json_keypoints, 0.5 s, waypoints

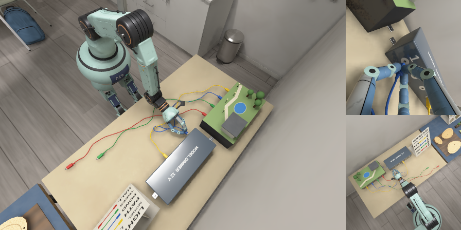R 621 -23 55, 93 -2 -37, 17 -87 46, 6, tips 0 -14 146, 4 1 145, -11 8 146. Base. Camera 760 -341 880, -26 37 -89, 74 67 6
{"arm": {"points": [508.9, -21.4, 98.8, 618.4, -12.3, 48.9, 622.7, -34.5, 60.8], "thumb": [0.0, -14.2, 145.6], "index": [4.1, 1.5, 144.8], "middle": [-11.3, 7.8, 146.0]}, "base": [0.0, 0.0, 0.000]}

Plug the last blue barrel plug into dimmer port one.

{"arm": {"points": [516.0, -21.3, 98.9, 625.9, -14.6, 50.2, 629.3, -32.0, 59.5], "thumb": [0.0, -2.7, 140.1], "index": [0.6, -0.6, 143.5], "middle": [-1.4, -4.8, 138.5]}, "base": [0.0, -0.1, 0.000]}
